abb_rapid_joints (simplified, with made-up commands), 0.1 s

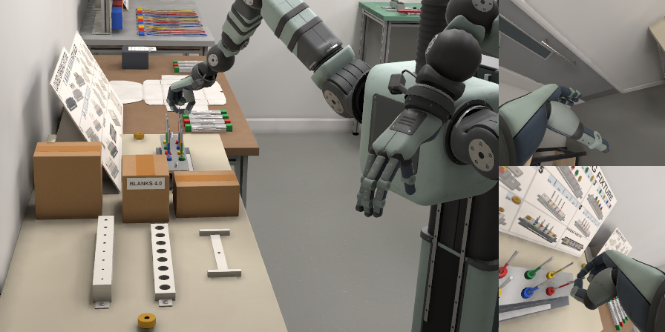R joints 150 36 -81 100 -30 9 0, 229 -721 129, 6 -12 -99, 44 -89 13, 0, tips 14 31 90, 16 44 92, 5 36 59, -8 34 53. L joints 166 55 44 98 80 -13 -43, 470 381 330, 0 0 -100, -97 -23 0, 81, tips 13 10 103, 18 -89 104, 3 -89 105, -11 -90 102. Torso joints 727. Base. Camera 1155 1148 718, -49 -80 -33, -86 51 4
T_ROB_R: MoveAbsJ [150.3,36.4,-81.1,100.4,-30.1,8.9,0.1], v10, fine, tool0;
T_ROB_R: g_MoveTo 0.0;
T_ROB_R: Set_thumb [14.3,30.8,90.2];
T_ROB_R: Set_index [15.8,43.6,91.8];
T_ROB_R: Set_middle [5.2,36.2,59.4];
T_ROB_R: Set_ring [-8.2,34.3,52.9];
T_ROB_L: MoveAbsJ [165.6,54.7,44.0,98.4,79.7,-13.4,-43.3], v10, fine, tool0;
T_ROB_L: g_MoveTo 80.6;
T_ROB_L: Set_thumb [12.6,10.3,103.3];
T_ROB_L: Set_index [17.7,-89.0,104.3];
T_ROB_L: Set_middle [3.4,-89.5,105.3];
T_ROB_L: Set_ring [-10.6,-90.1,102.1];
Set_torso [727.3];
Set_base [0.0,0.0,0.0];

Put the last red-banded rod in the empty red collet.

T_ROB_R: MoveAbsJ [149.5,37.9,-79.8,100.4,-29.5,10.6,-0.2], v80, fine, tool0;
T_ROB_R: Set_thumb [14.5,31.8,89.7];
T_ROB_R: Set_index [15.8,42.3,91.1];
T_ROB_R: Set_middle [5.2,36.2,59.3];
T_ROB_R: Set_ring [-8.2,34.2,53.7];
